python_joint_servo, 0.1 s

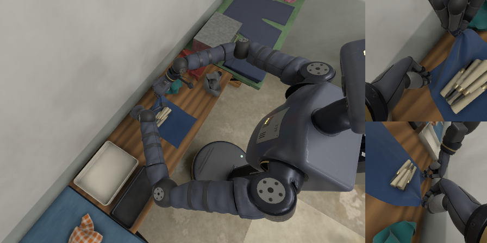R joints 68 26 -81 78 76 -44 -40, 628 -27 80, 34 -5 -94, 14 99 0, 0, tips 15 40 124, 16 55 125, 6 45 63, -10 43 56, -22 42 51. L joints 55 29 -69 79 42 -55 33, 641 117 26, -2 0 -100, -95 32 2, 0, tips 15 -42 126, 25 -51 126, 6 -50 126, -10 -40 66, -22 -39 60. Torso joints 714. Base. Camera 311 347 876, 14 -35 -92, -85 -52 7
right.servo_j([1.182, 0.451, -1.410, 1.360, 1.333, -0.772, -0.694])
right.gripper.move(0.000)
right.move_thumb(0.015, 0.040, 0.124)
right.move_index(0.016, 0.055, 0.125)
right.move_middle(0.006, 0.045, 0.063)
right.move_ring(-0.010, 0.043, 0.056)
right.move_little(-0.022, 0.042, 0.051)
left.servo_j([0.964, 0.508, -1.198, 1.375, 0.730, -0.958, 0.572])
left.gripper.move(0.000)
left.move_thumb(0.015, -0.042, 0.126)
left.move_index(0.025, -0.051, 0.126)
left.move_middle(0.006, -0.050, 0.126)
left.move_ring(-0.010, -0.040, 0.066)
left.move_little(-0.022, -0.039, 0.060)
torso.move(0.714)
base.move(0.000, 0.000, 0.000)

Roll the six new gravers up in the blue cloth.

right.servo_j([1.182, 0.450, -1.410, 1.359, 1.334, -0.772, -0.695])
right.move_thumb(0.016, 0.047, 0.121)
right.move_index(0.017, 0.048, 0.122)
right.move_little(-0.021, 0.041, 0.051)
left.servo_j([0.973, 0.521, -1.191, 1.398, 0.740, -0.979, 0.571])
left.move_thumb(0.017, -0.066, 0.116)
left.move_index(0.021, -0.040, 0.121)
left.move_middle(0.005, -0.039, 0.119)
left.move_ring(-0.010, -0.040, 0.063)
left.move_little(-0.021, -0.039, 0.057)
